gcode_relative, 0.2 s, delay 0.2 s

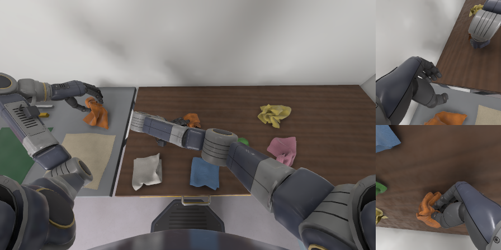R 502 6 856, 51 -85 -14, -7 12 -99, 0, tips 15 34 124, 22 49 125, 5 49 126, -13 47 122, -28 49 110. L 495 372 1002, 15 -19 -97, -61 75 -25, 40, tips 15 -19 125, 21 -74 126, 4 -75 125, -12 -75 122, -28 -77 109. Base. Head 0 57. Camera 103 3 1470, 54 0 -84, 0 -100 0

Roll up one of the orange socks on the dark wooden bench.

T1 G91 G1 X-2.0 Y3.5 Z-2.0 A0.9 B0.5 C-0.9 S0.0
T2 G91 G1 X0.0 Y0.0 Z0.0 A0.0 B0.0 C0.0 S39.3
